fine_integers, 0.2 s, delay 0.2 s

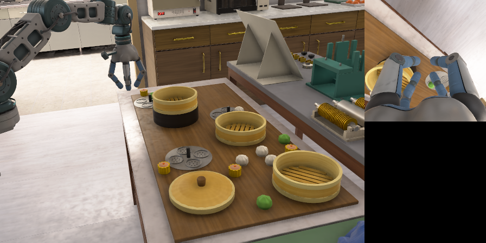R 725 -134 882, 0 0 -100, 83 56 0, 40, tips 0 -30 157, 30 0 157, 0 29 157, -29 0 157. Base. Camera -341 -919 1306, 81 42 -42, 44 -90 -5
72538,-13443,88155,-14813,-27692,-32,3994,0,-2958,15733,2973,0,15742,0,2937,15742,-2928,0,15708,0,0,0

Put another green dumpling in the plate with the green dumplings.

72599,-13242,88197,-14746,-27738,-22,3965,0,-2963,15730,2983,0,15738,0,2881,15734,-2938,0,15703,-1750,67,-796
